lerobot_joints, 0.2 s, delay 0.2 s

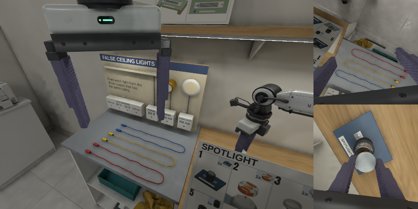R joints 103 64 -113 88 -84 79 1, 478 -419 138, 0 -1 -100, 37 -93 0, 42. L joints 137 12 -99 84 135 -97 71, 372 14 444, 0 0 -100, 0 100 0, 128. Torso joints 403. Base. Camera 159 -14 595, 84 -14 -52, -16 -99 0
{"right_j1.pos": 102.9, "right_j2.pos": 64.3, "right_j3.pos": -113.2, "right_j4.pos": 88.5, "right_j5.pos": -84.2, "right_j6.pos": 79.0, "right_j7.pos": 0.6, "right_grip.pos": 33, "left_j1.pos": 137.0, "left_j2.pos": 12.3, "left_j3.pos": -98.6, "left_j4.pos": 83.7, "left_j5.pos": 135.2, "left_j6.pos": -97.5, "left_j7.pos": 70.9, "left_grip.pos": 100, "t1.pos": 403.4, "forward.pos": 0.0, "left.pos": 0.0, "turn_left.pos": 0.0}

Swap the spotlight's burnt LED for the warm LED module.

{"right_j1.pos": 102.2, "right_j2.pos": 63.1, "right_j3.pos": -112.9, "right_j4.pos": 88.3, "right_j5.pos": -84.1, "right_j6.pos": 78.2, "right_j7.pos": 1.6, "right_grip.pos": 26, "left_j1.pos": 136.9, "left_j2.pos": 12.3, "left_j3.pos": -98.6, "left_j4.pos": 83.7, "left_j5.pos": 135.2, "left_j6.pos": -97.5, "left_j7.pos": 70.9, "left_grip.pos": 100, "t1.pos": 403.4, "forward.pos": -0.1, "left.pos": 0.0, "turn_left.pos": 0.0}
